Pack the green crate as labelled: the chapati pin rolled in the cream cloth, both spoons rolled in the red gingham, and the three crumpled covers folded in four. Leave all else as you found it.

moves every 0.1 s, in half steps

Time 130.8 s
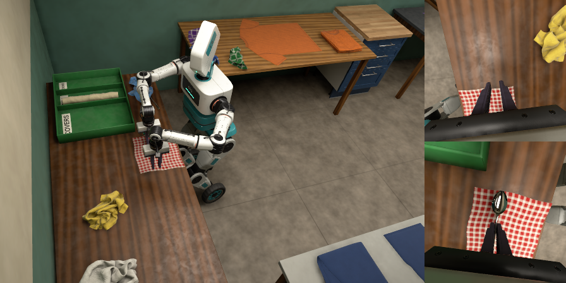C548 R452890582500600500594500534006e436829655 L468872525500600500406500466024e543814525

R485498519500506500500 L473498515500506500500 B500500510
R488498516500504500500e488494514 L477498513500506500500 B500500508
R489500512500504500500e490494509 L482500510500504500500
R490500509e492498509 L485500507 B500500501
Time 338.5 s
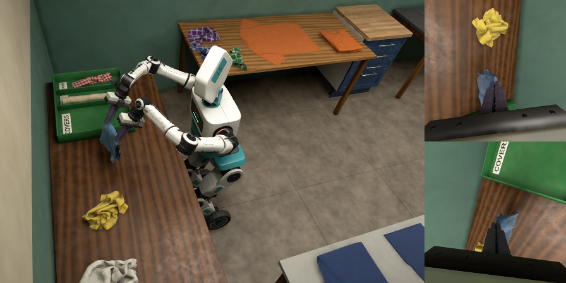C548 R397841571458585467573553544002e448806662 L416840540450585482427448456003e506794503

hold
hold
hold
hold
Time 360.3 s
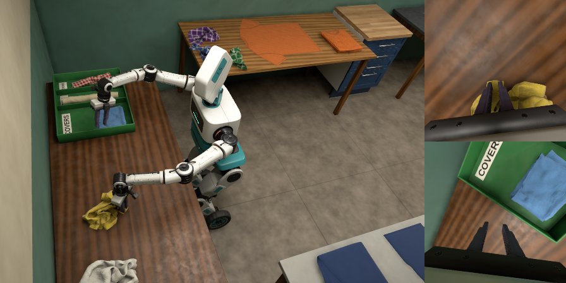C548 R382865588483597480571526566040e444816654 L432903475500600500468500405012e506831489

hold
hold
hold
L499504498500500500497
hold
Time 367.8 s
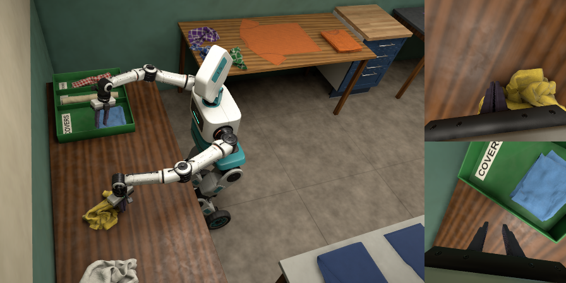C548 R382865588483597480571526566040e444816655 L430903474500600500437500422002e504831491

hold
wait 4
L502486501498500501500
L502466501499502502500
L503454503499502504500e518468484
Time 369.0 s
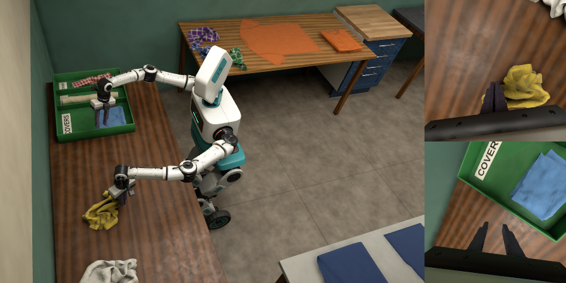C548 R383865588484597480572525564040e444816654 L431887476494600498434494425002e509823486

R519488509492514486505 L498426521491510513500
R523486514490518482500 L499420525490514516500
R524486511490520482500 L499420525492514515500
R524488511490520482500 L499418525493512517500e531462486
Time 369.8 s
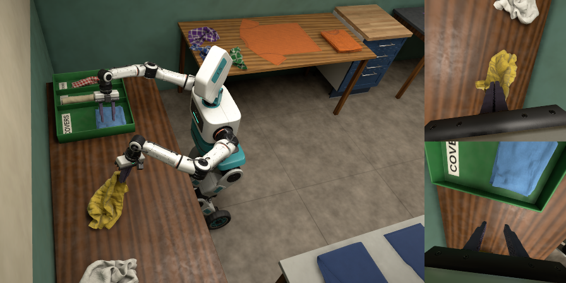C548 R393859593503594466592511538050e445817663 L430850487468594487426467442002e522808480

R522486512490518482505 L499418525492514515500
R524484509490518482500 L499418525492514515500
R523486508490518482500 L498420528490512516500
R523488506488512487500 L496426535488510516500
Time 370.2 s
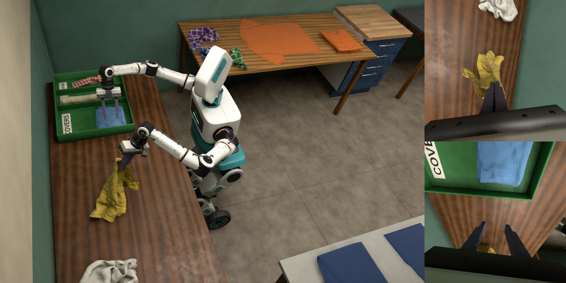C548 R399855595510590458597501525055e445818669 L430832493456588484426454452002e525803481

R521488502486508494500 L493432544489508518500e507468510
R521488502484506496500 L492434549489506518500
R523488501484506496500 L494434548488506516500
R521488500484506496500 L494434548490506516500
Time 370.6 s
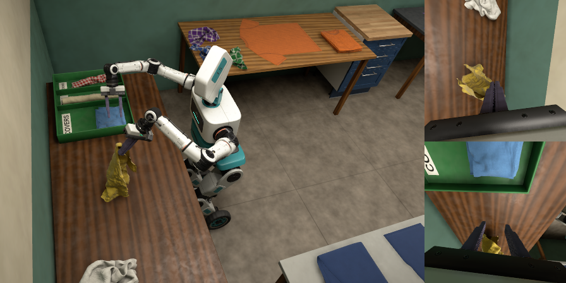C548 R404853595510584447598501519055e447821679 L429817504444580479430440460002e526796484

R521488500485506498503 L492434549490506516500
R523488499483506499500 L492434549488506516500
R523488501482506497500 L492432549489506518500e499466525
R521486502484506496500 L494432548489506518500
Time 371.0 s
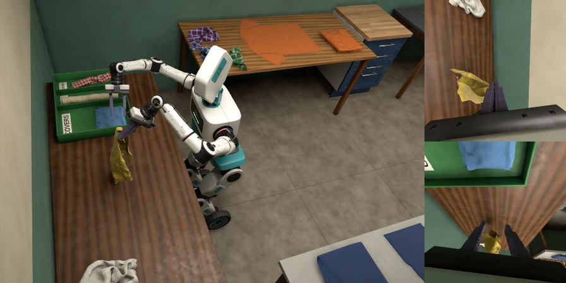C548 R408850595508577437599502514058e450825688 L427802514433570475437429469002e525789489

R521486500484506496504e517510537 L494434548488506516500
R521488500484506496500e520508538 L494434548488506516500
R521488502484506496500 L494432548489506518500
R521486502484506496500 L494432550489506518500
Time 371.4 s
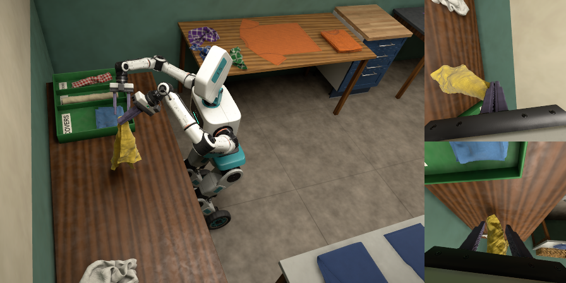C548 R413847595506569427600501509059e454827697 L426787525424558473446419478002e525783495

R520486502484504496500 L492434549490506516500
R513492500491502499500 L491440545493504512500
L491448538495500512500e497474537
R500500500500500500500 L492452534497500509500e499474538
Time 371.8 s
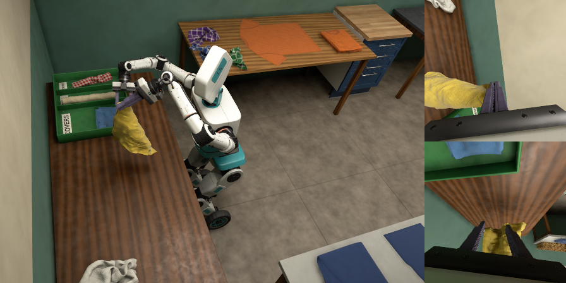C548 R416845595505565424600500507059e457829701 L424774535418550471453413483002e523777504

L492452536497500509500
L492452536497500509500
L492456534497500509500
L496472520
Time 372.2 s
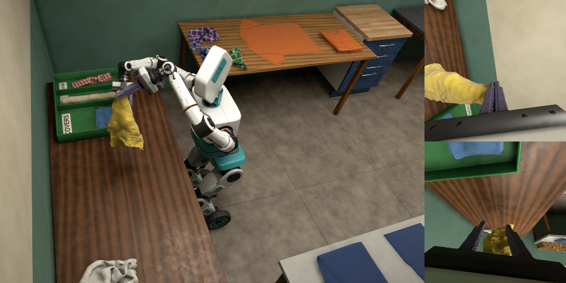C548 R415845596505564424600500507059e457829701 L422765543415544470458410485002e522773512

hold
L499500498
hold
hold
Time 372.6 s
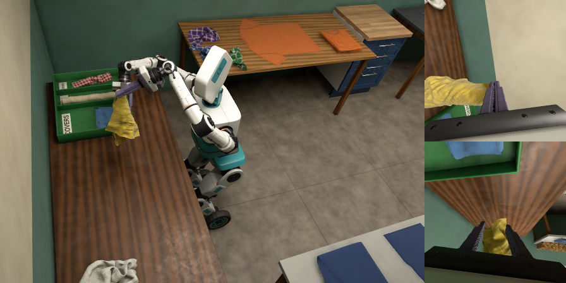C548 R415845596505564424600500507059e457829701 L422764543415544470459410485002e522772513

hold
hold
hold
hold
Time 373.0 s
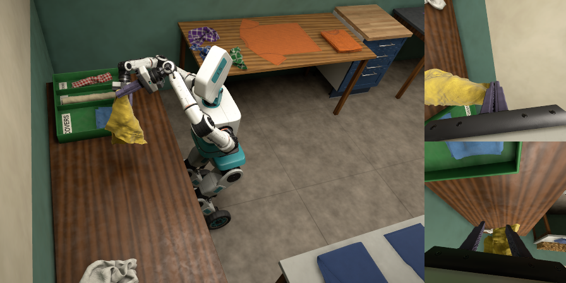C548 R415845596505564424600500507059e457829701 L422764542415544470459410485002e522772513

hold
hold
hold
hold
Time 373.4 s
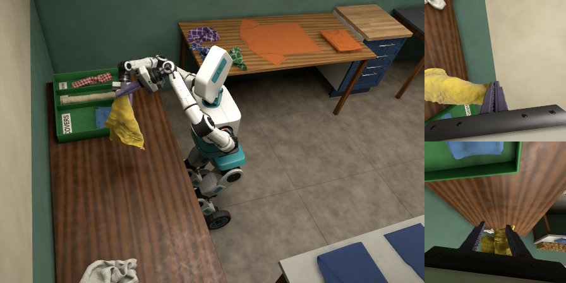C548 R415845596505564424600500507059e457829701 L422764542415544470459410485002e522772513

hold
hold
hold
hold
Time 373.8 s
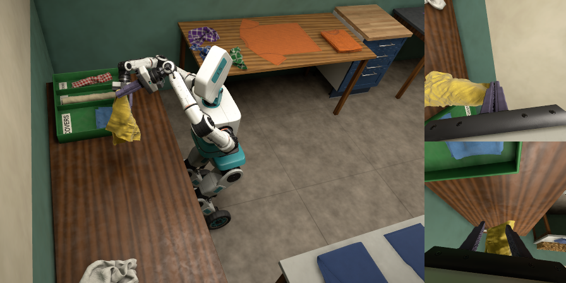C548 R415845596505564424600500507059e457829701 L422764542415544470459410485002e522772513

hold
hold
hold
hold
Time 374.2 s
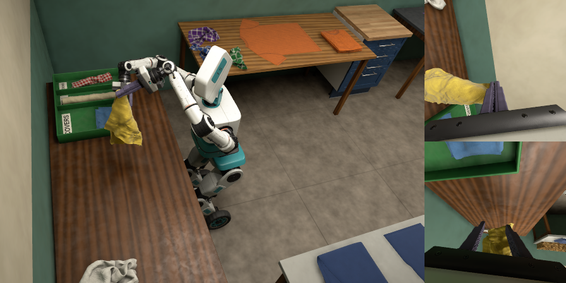C548 R415845596505564424600500507059e457829701 L422764542415544470459410485002e522772513

hold
hold
hold
hold
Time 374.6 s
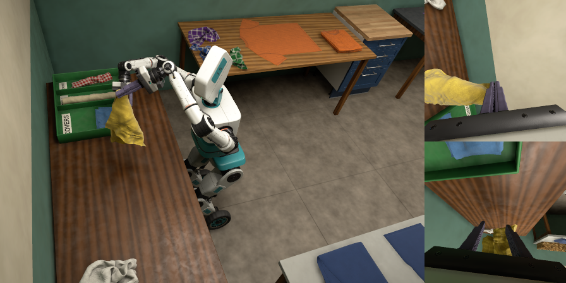C548 R415845596505564424600500507059e457829701 L422764542415544470459410485002e522772513

hold
hold
hold
hold
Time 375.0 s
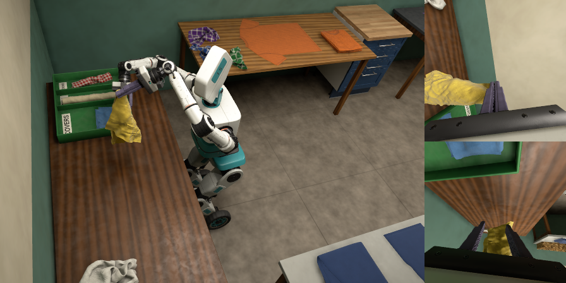C548 R415845596505564424600500507059e457829701 L422764542415544470459410485002e522772513

hold
hold
hold
hold
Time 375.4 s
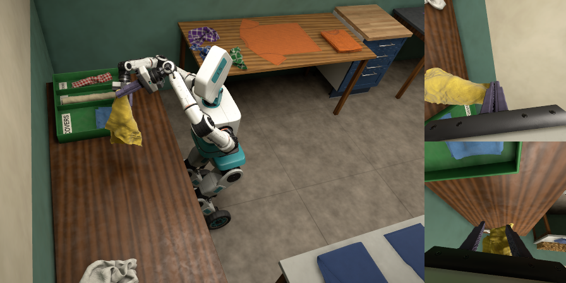C548 R415845596505564424600500507059e457829701 L422764542415544470459410485002e522772513

hold
hold
R502508499498498501500 L501506502500512500500
R504514501498496499500 L503512503500522500500
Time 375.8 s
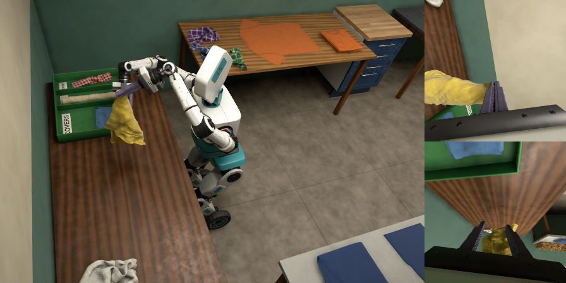C548 R416847596506564423600500508059e457829701 L422765543414544475458410488002e522773511

R506514500 L504516501500526500500
R506514500498496501500 L504514501500528500500
R506516500498496501500 L503514503500528500500
R506516498498496499500 L503514503500526500500
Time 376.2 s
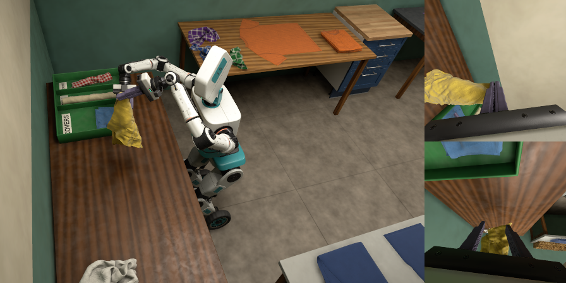C548 R417850596509563423599500511059e458831702 L423769543410544494456410497002e524779500

R506514498 L506516505500526500500
R506514500498496501500 L505516503500526500500
R507514502498496501500 L505514503500526500500e510526465
R504516501498496499500 L506514505500526500500
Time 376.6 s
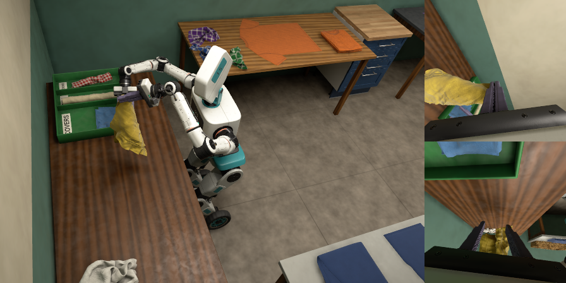C548 R419853596511562422599500514059e458833703 L424772544411544512457410506002e525786492

R506516500 L507514504500526500500
R506514500498496501500 L507516502500528500500
R506514500498496501500 L507516502500528500500
R504516501 L507514502500526500500
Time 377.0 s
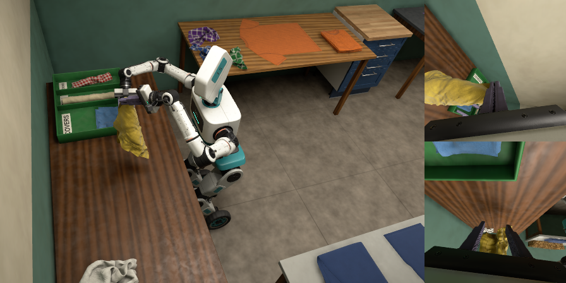C548 R420857596513560421599500517059e459835703 L426775545415544530459410515002e526793486

R504514501499496498500 L507514502500526500500
R506514500498494499500 L507514504500526500500
R506516500 L507516502502526499500
R506514500498498501500 L509516501500526500500
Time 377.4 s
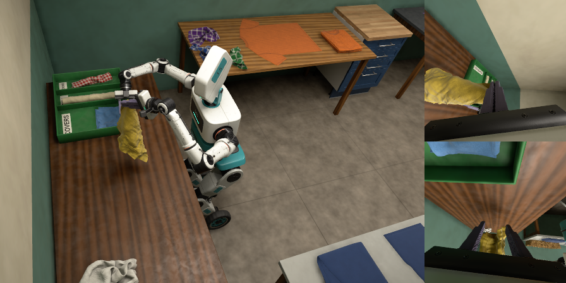C548 R421860596516559421598500519059e459836704 L428779545423544546462410522002e525800482

R506514500498496501500 L511514501500526500500
R506516500498496501500 L509514501500526500500
R504516501498496501500 L509516503500526500500e493520496
R506514500498496499500 L509516503500526500500e491516499
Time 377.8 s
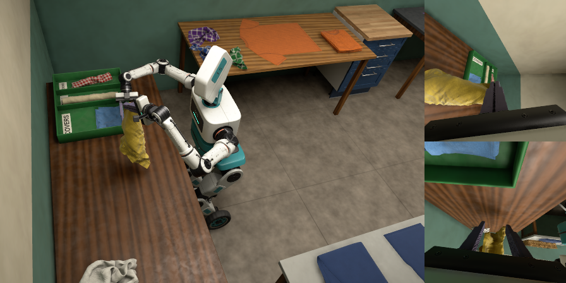C548 R422863596518558421597501523059e460838704 L430782546434544561468410529002e523805481

R506514500499496498500 L510514499500526500500
R504514501500496500500 L511514501500524500500
L505508503500516500500
R502502499 L501502502
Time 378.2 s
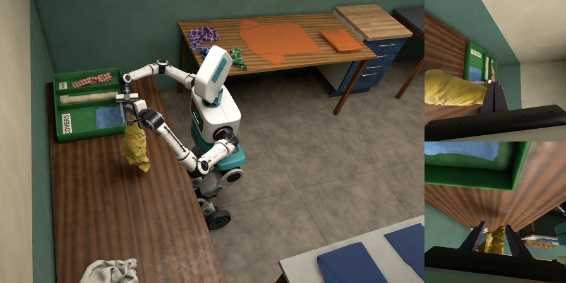C548 R423866596520558421597500525059e460839704 L432784546443543570472410533002e520808481

hold
hold
hold
hold
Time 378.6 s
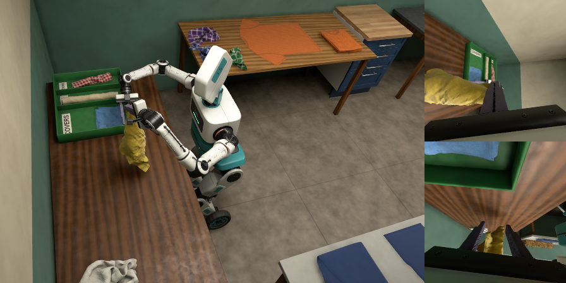C548 R423866596520558421597500525059e460839704 L432784546443543570472410534002e520808481

hold
hold
hold
hold
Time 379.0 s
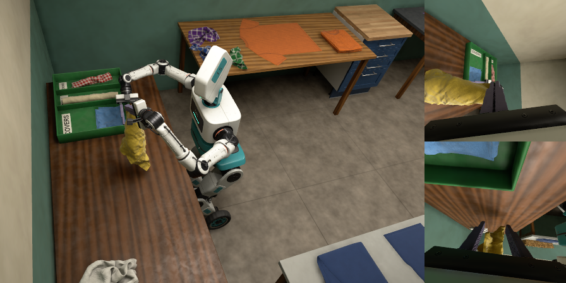C548 R423866596520558421597500525059e460839704 L432784546443544570472410534002e520808481

hold
hold
hold
hold
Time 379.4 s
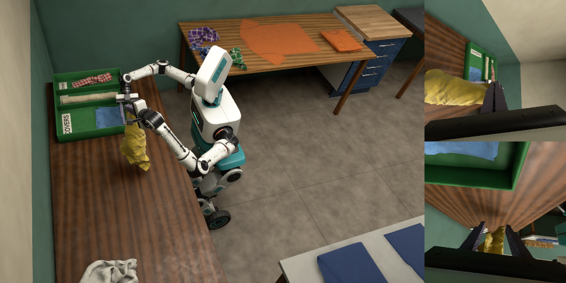C548 R423866596520558421597500525059e460839704 L432784546443544570472410534002e520808481

hold
hold
hold
hold
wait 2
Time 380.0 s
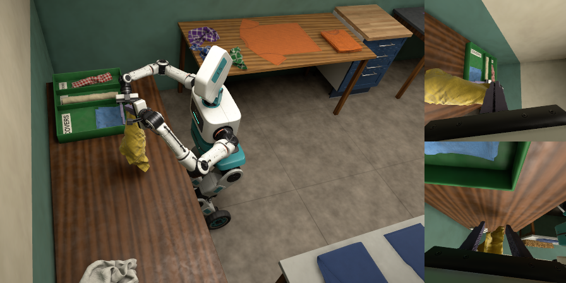C548 R423866596520558421597500525059e460839704 L432784546443544570472410534002e520808481

R497504478498498499503
R495508456498496499506e475502466
R494510447498494501500e474500462
R494508447498494501508
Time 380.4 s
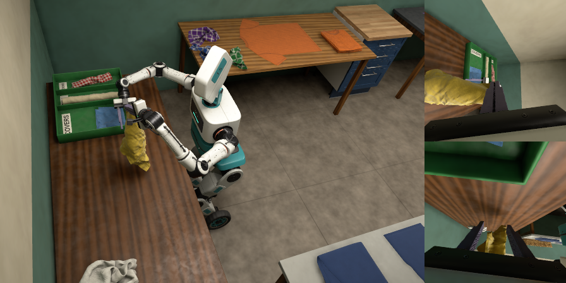C548 R422867587523556421596500528067e456840698 L432784546443544570472410534002e520808482

R495508449498496499500
R495508449498496499500
R494508447498494501500
R496508451498494501500
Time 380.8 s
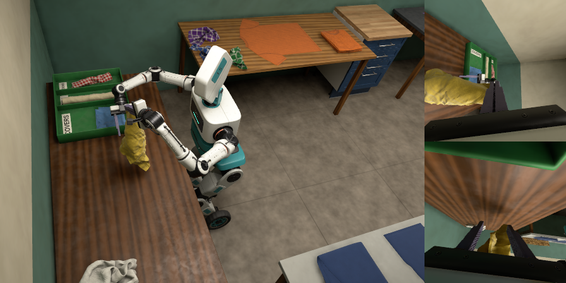C548 R421869575527555421595500533067e450842688 L432784546443544570472410534002e520808482

R498506471
R500502492500500500503
hold
hold
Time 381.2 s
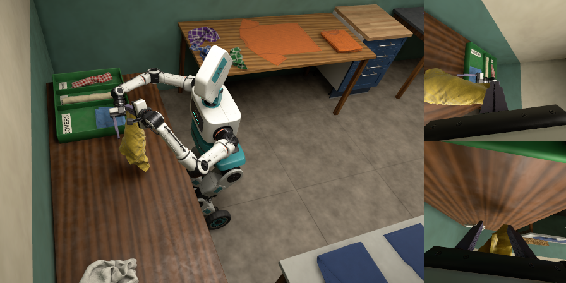C548 R421869573528555421594500533070e449843684 L432784546443544570472410534002e520808482

hold
hold
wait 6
R504492480500486500497
R511486459500472500500
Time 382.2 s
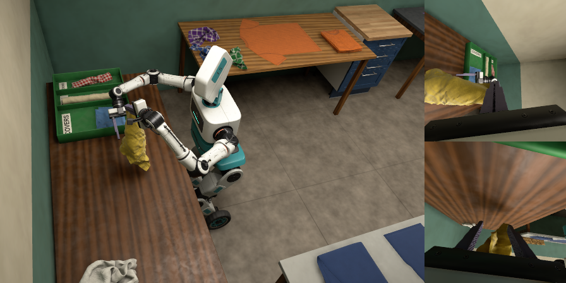C548 R422868570534554423592500540070e448843681 L432784546443544570472410534002e520808482

R514484450500466500500
R515484454500468500500
R519488461501478502497e490480434
R523496466501490502496
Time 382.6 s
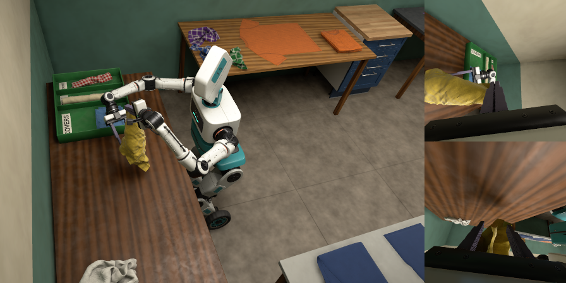C548 R426866560549555432581500558063e443840662 L432784546443544570472410534002e520808482

R524500468500494500500
R526502467500494500500
R525500465498494501500
R524500470498494501500
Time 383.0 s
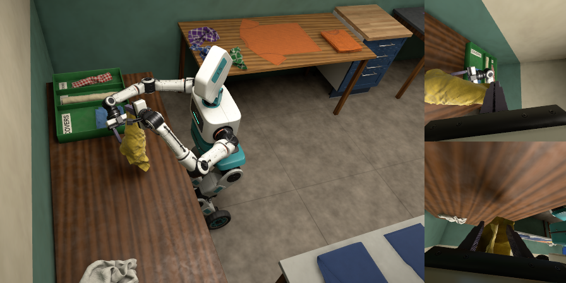C548 R431866553552554434578500562063e443840655 L432784546443544570472410534002e520808482

R513500481500496500500
hold
R500500500
hold
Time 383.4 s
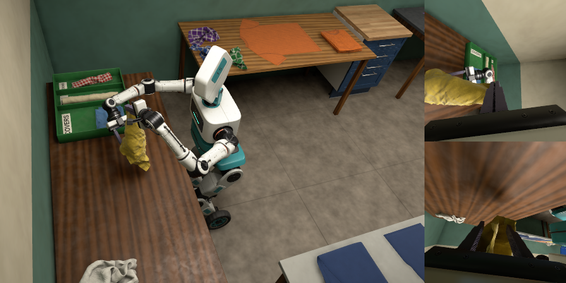C548 R432866551553555435578500563063e443840653 L432784546443544570472410534002e520808482

hold
R500500500500500500482
hold
hold
hold
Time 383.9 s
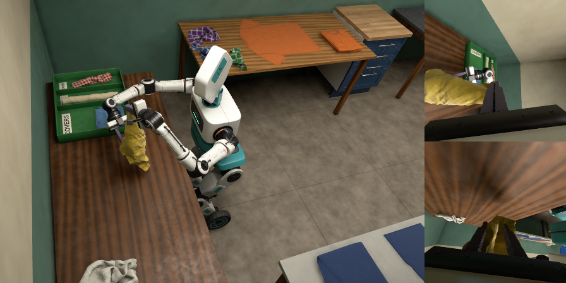C548 R432866551553555435578500563045e443840653 L432784546443544570472410534002e520808481

R500500500500500500485
hold
R500500500500500500485
hold
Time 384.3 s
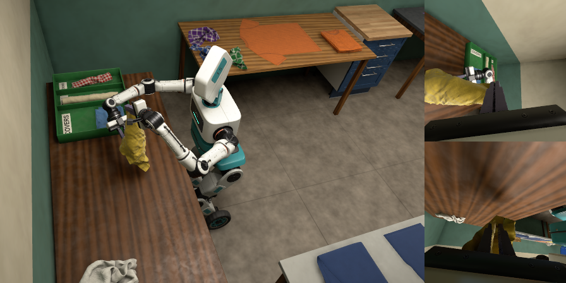C548 R432866551553555435578500563015e443840653 L432784546443544570472410534002e520808481

R500500500500500500485
hold
hold
hold
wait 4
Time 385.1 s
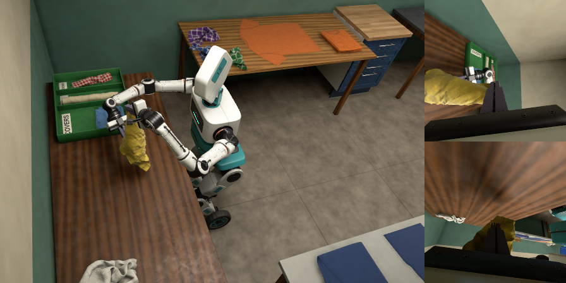C548 R432866551553555435578500563002e443840653 L432784546443544570472410534002e520808481

R486488517500504506500 L496502489498488499500
R475476535502510512500 L492504480498478499500
R471470542503512516500e500474554 L491502478498476499500
R471472542503512516500e501472552 L490502476499476498500
